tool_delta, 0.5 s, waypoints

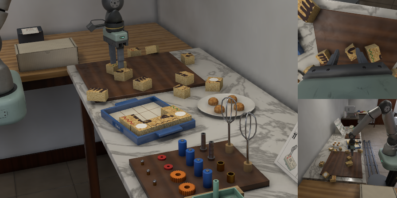R -140 553 1682, 0 100 0, -49 0 87, 53. Base. Camera 1441, -2 38 92, 100 5 0

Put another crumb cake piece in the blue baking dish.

R460610508499500456500 B500500500
